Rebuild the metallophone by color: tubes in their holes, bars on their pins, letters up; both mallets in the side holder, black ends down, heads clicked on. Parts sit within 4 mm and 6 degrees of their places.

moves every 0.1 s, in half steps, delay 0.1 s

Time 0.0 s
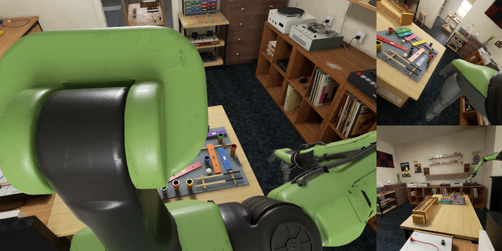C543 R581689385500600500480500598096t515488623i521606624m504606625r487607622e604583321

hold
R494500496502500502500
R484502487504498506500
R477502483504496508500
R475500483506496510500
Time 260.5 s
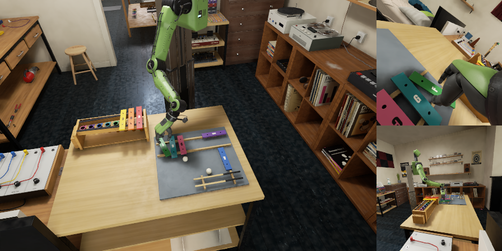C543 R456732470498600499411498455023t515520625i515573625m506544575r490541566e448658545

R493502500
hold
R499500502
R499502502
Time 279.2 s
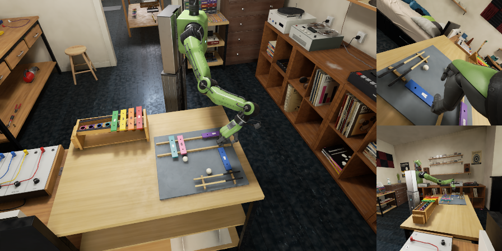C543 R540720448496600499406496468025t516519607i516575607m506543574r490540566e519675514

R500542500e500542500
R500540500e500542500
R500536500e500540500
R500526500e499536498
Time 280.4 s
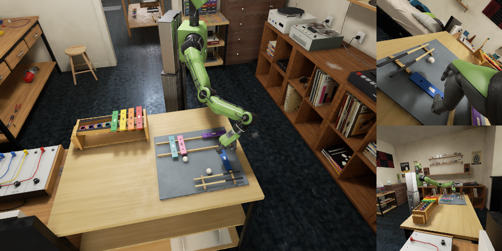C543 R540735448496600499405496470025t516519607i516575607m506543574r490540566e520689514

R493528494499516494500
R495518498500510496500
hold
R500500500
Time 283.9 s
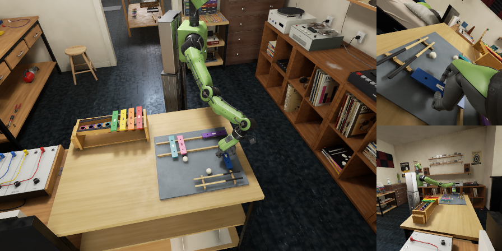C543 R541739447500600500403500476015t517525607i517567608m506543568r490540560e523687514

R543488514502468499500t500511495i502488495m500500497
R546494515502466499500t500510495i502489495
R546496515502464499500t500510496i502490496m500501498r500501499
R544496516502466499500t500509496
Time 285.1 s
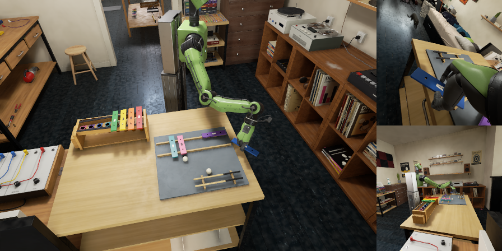C543 R567734457500600503444502417016t518525607i517567608m506545562r490543556e521697520

hold
hold
Rt499508496
R502498499
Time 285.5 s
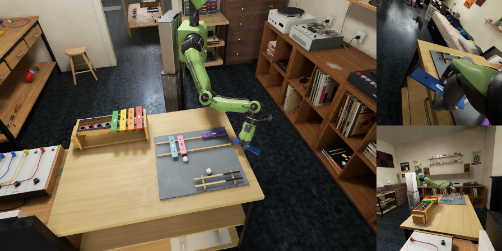C543 R569734458500600503447502415016t518525607i517567608m506545562r490543556e521698520

hold
hold
R502498499500500500500
hold
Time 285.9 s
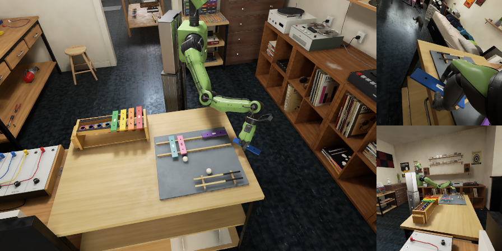C543 R569734458500600503447502415016t517525607i517567608m506545562r490543556e522698520

R501498502
hold
R500492500e498494501
R500478500e500480500
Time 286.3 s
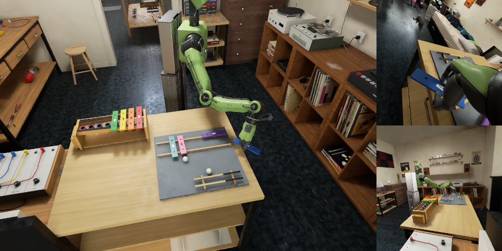C543 R569734458500600503447503415016t517525607i517567608m506545562r490543556e522698520

R500462500e499466498
R500450500e499458498
R500448500e499456498
R500454500e499458498
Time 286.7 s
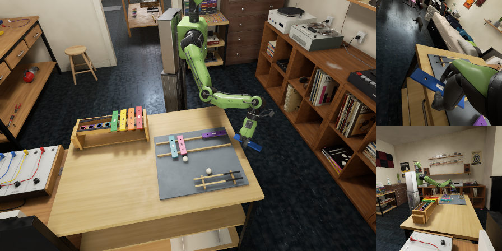C543 R569725458500600503447502415016t517525607i517567608m506545562r490543556e522691520

R501460502e498462501
R501462502e498462501
R500460500e498460501
R498460501e498460501
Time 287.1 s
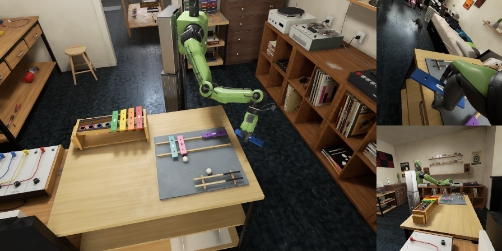C543 R569717458500600503447502415016t517525607i517567608m506545562r490543556e522683520

R500460500e498460501
R500460500e498460501
R501458502e500460500
R501464502e498462501
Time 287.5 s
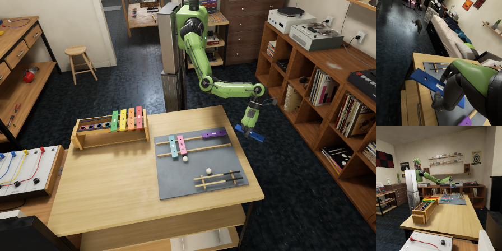C543 R569708458500600503447502415016t517525607i517567608m506545562r490543556e522674520

R500478500e499470503
R500492500e499486503
hold
hold
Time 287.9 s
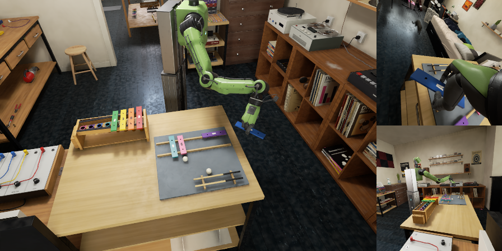C543 R569704458500600503447503415016t517525607i517567608m506545562r490543556e522668520

hold
hold
B500500499
Rt499509496i502490496 B500500495
B500500487
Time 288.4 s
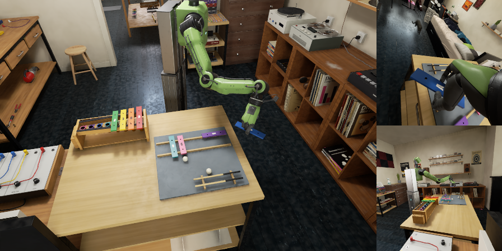C543 R569704458500600503447503415016t517525607i517567608m506545562r490543556e522668520

B500500478
R497498499 B500500470
B500500462
B500500455
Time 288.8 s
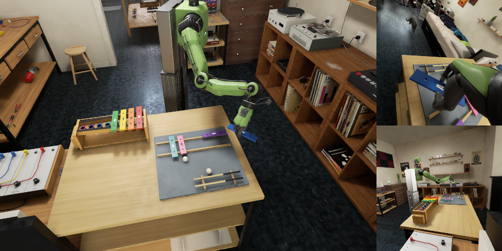C543 R556704452500600503441502419016t516525607i518567609m506545562r490543556e515668519

R498498501 B500500449
B500500444
B500500438
B500500433
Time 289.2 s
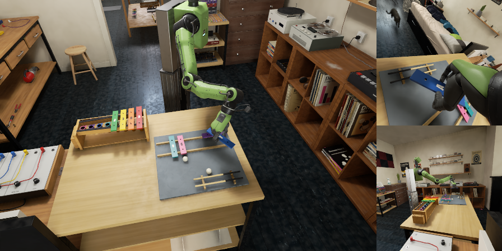C543 R526704444500600503429502430016t516525607i518567609m506545562r490543556e498668516

B500500428
R497500500 B500500424
B500500420
R499498501 B500500419
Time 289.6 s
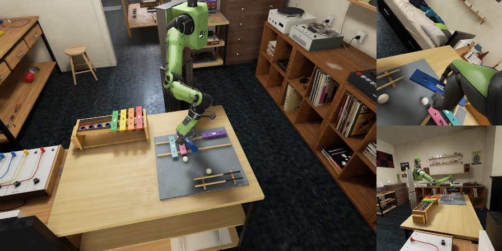C543 R484704441501600503415502447016t516525607i518567609m506545562r490543556e473668517

B500500418
B500500416
B500500416
B500500416
